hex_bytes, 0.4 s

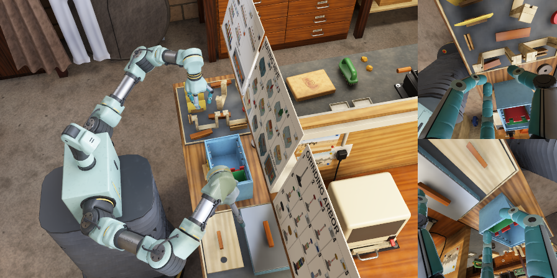R -19 1332 725, 6 96 26, -46 -20 87, 101, tips 0 -109 131, 29 16 146, -29 16 147. L -134 1359 1205, 2 99 -14, 90 4 43, 30, tips 0 49 146, 8 -5 147, -9 -5 146. Base. Camera 1527, -5 80 60, 100 7 0

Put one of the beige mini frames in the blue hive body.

9E25765DD74D78667548C8008008008008008008008008007C47FB96B83592B9FFCA6800800800800800800800800800800800800
